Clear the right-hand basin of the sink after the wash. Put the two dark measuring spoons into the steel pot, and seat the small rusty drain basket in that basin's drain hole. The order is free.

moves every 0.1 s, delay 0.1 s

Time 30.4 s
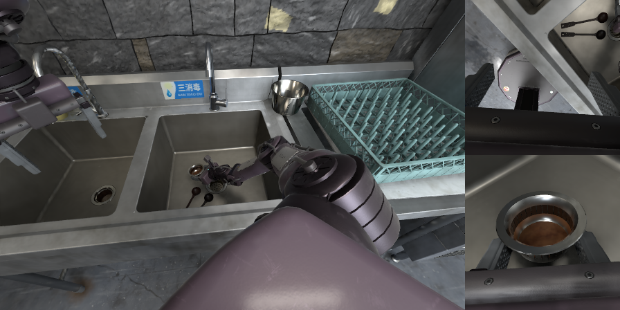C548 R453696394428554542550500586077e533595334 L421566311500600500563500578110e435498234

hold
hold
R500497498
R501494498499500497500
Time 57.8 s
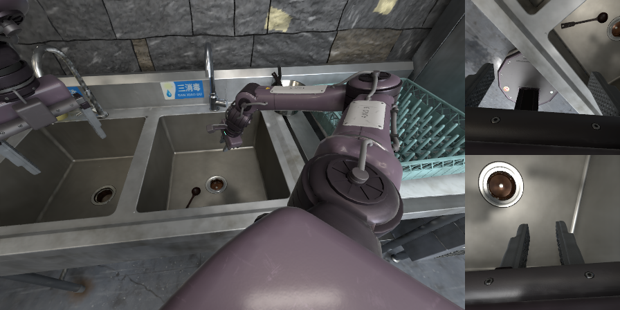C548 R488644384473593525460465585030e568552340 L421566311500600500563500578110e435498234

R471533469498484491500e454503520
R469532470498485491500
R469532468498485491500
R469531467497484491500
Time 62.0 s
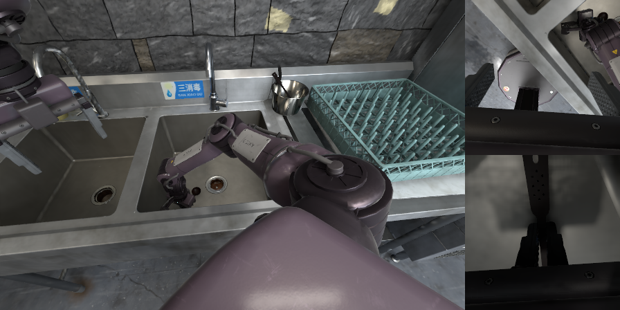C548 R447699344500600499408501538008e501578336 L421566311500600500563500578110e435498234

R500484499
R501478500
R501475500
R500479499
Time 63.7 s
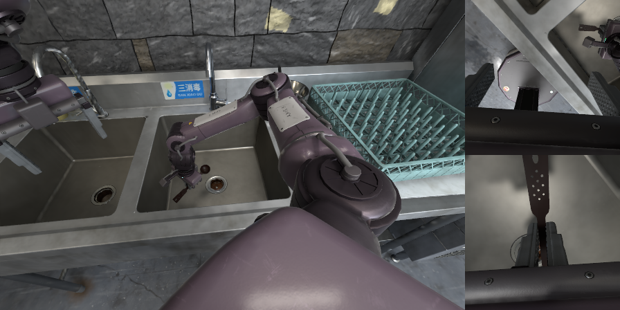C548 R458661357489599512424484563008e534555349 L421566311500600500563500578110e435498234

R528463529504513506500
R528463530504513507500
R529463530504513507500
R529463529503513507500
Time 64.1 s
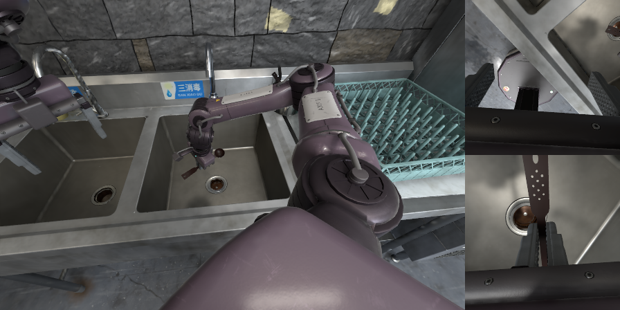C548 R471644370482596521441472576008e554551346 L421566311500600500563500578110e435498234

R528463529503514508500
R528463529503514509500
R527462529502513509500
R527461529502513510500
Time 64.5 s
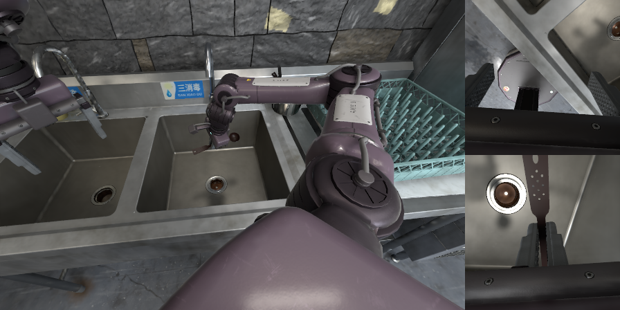C548 R483628384475592530463463585008e571550338 L421566311500600500563500578110e435498234

R528462529502514510500
R528462528501514511500
R528462528501514511500
R529463529500514512500
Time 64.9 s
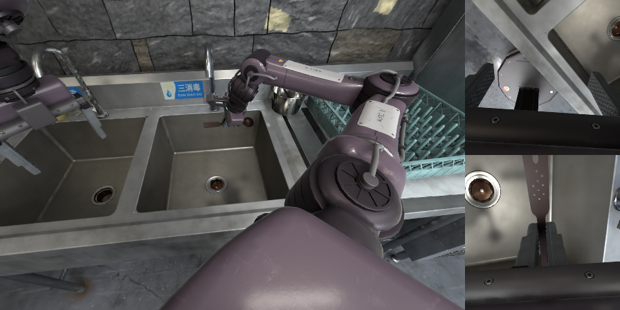C548 R496611397467587537488457589008e581551330 L421566311500600500563500578110e435498234

R530464529499514512500e510506489
R531465528499514512500e507507492
R532467529499514513500e506505494
R534469529499514513500e504502496
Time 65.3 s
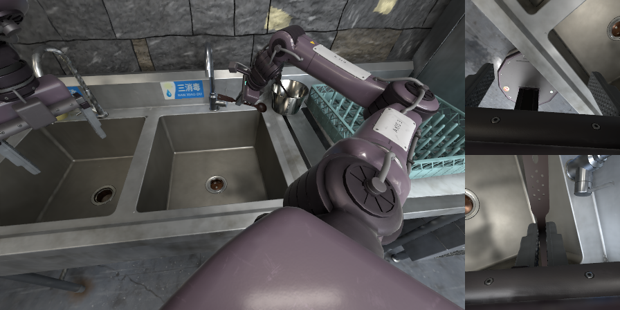C548 R509596411460581544516459590008e586554326 L421566311500600500563500578110e434498234

R536472529498513513500e501502499
R537474530498513513500
R539477530497512513500
R540479531497512513500
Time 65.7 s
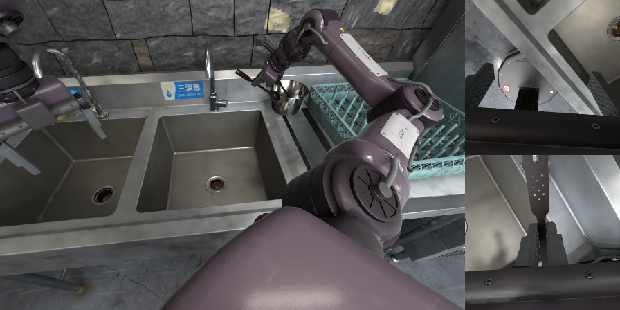C548 R525584425454573550541468585008e586554326 L421566311500600500563500578110e434498234

R540482531497512513500
R540486531497512513500
R537492529497511512500
R534498526497510511500
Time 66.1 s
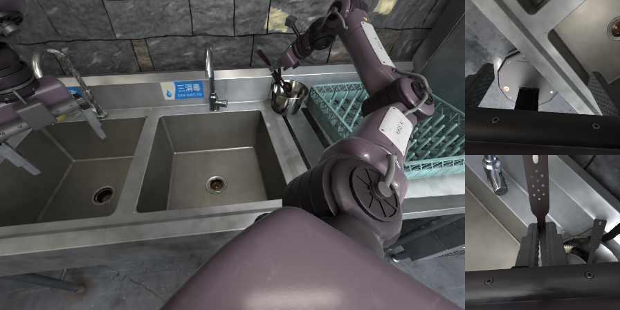C548 R543577439449566554561483578008e581550331 L421566311500600500563500578110e434498234

R528502521498508509500
R521505516499506507500
R513504509499504505500
R505501502
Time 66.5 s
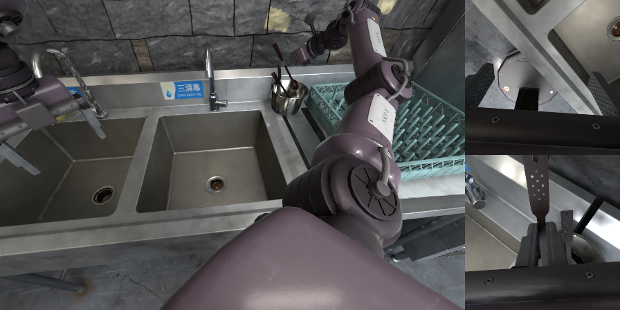C548 R554579448446561558570495571008e570545338 L420566311500600500563500578110e434498233

hold
hold
hold
hold
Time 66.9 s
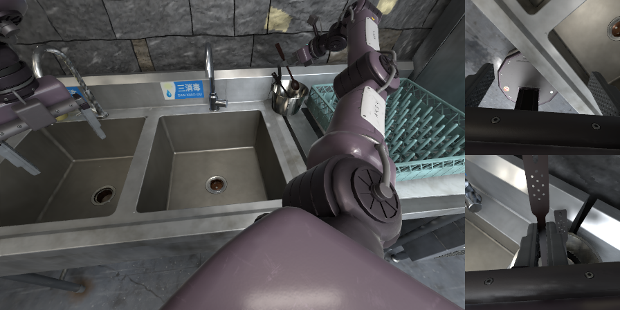C548 R555579449446561558571496571008e569544339 L421566311500600500563500578110e434498233

R499509496
R499519496
R500525496
R500527497501501500500
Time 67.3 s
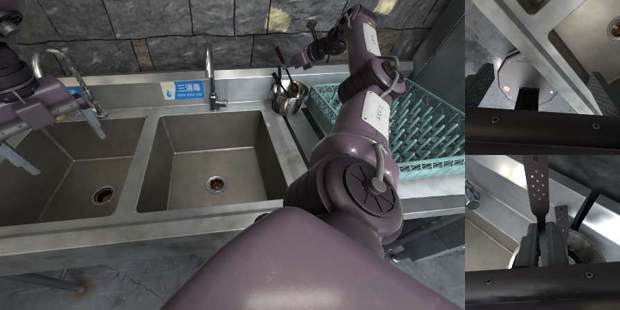C548 R555585449446561558571496570008e575548335 L421566311500600500563500578110e434498233

R500528497
R499528497500500500500
R499528498
R500527498
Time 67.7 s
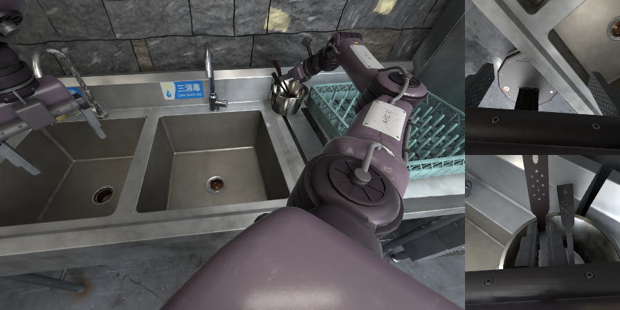C548 R555598449446561558571495570008e580550331 L420566311500600500563500578110e434498234

R500522498
R500515498501500500516
R500507498
R501500498500500500500
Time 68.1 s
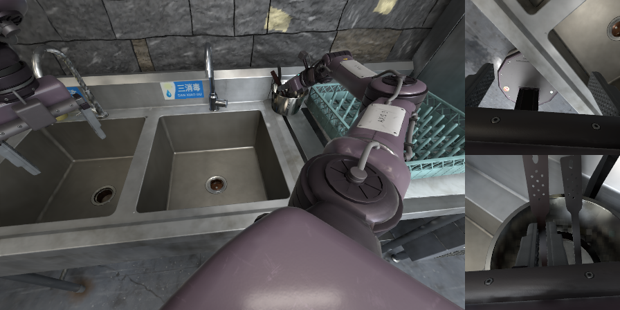C548 R555608449446561558571495570008e581551330 L420566311500600500563500578110e434498233

hold
R500498498
hold
hold
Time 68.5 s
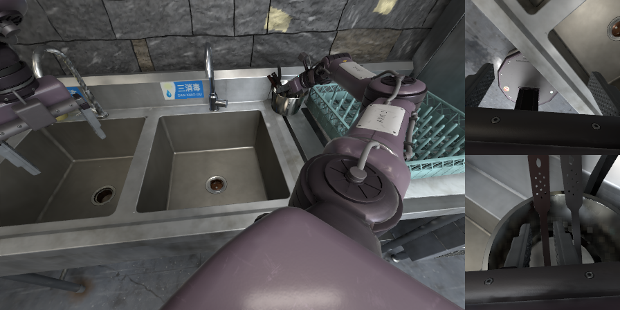C548 R555608449446561558571495570024e581551330 L420566311500600500563500578110e434498234

hold
hold
hold
R499497497
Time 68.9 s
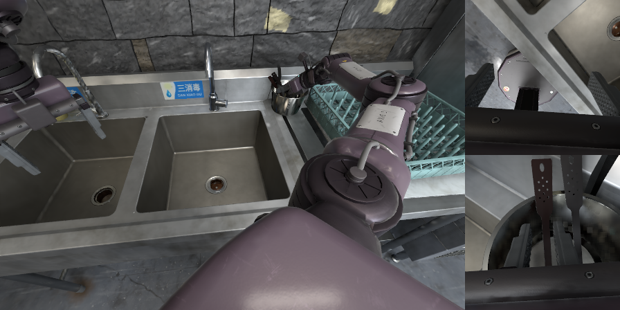C548 R555608449446561558571495570024e581551330 L420566311500600500563500578110e434498234

Re497503503
R500498498
hold
hold
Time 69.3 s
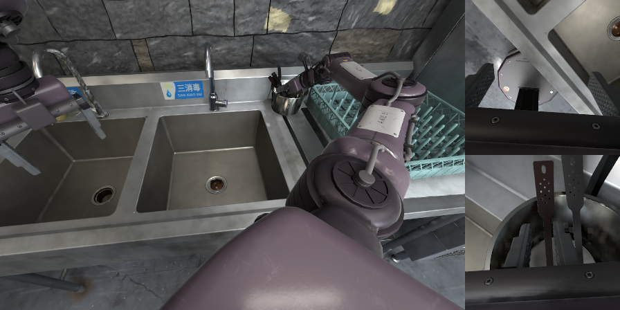C548 R555608448446561558571495570024e581552330 L420566311500600500563500578110e434498234

R500487498
R500475497500500500540
R499466491500500500540
R497459484500500500540
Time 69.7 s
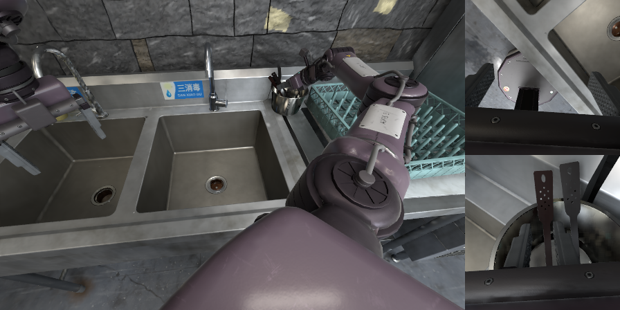C548 R555601448446561558571495570024e582551329 L420566311500600500563500578110e434498233

R495457475500500500540e513505487
R494458468500500500540e517508483
R493460466500499500540e515505482
R493464468500499500540
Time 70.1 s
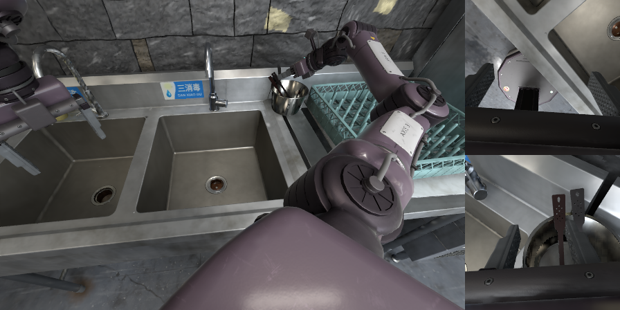C548 R553582437447561559571495570064e590553321 L420566311500600500563500578110e434498234

R494471474500500500540
R495480482500500501539
R497490490
R499496496
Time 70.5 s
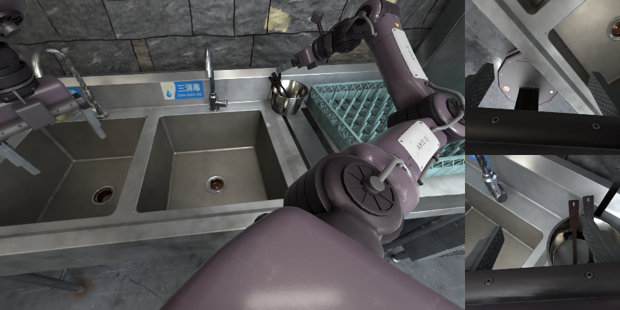C548 R550571428446560559571495570107e593554317 L420566311500600500563500578110e434498234

hold
hold
hold
hold
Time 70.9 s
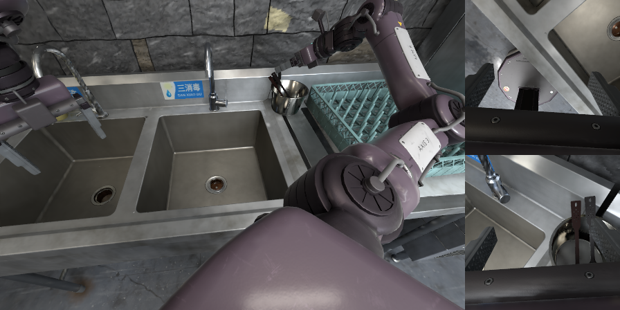C548 R550571427446560559571495570110e593554317 L420566311500600500563500578110e434498234

hold
hold
hold
hold
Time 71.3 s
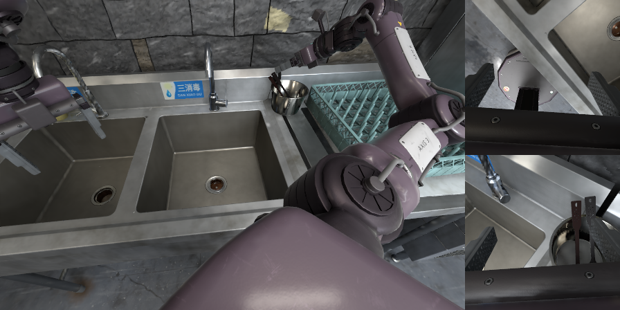C548 R550571427446560559571495570110e593554317 L420566311500600500563500578110e434498234

hold
hold
hold
hold
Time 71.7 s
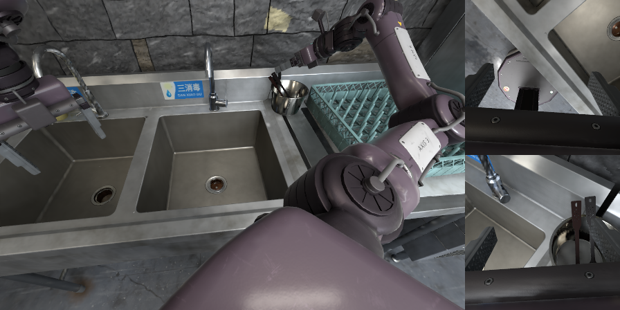C548 R550571427446560559571495570110e593554317 L420566311500600500563500578110e434498234

done
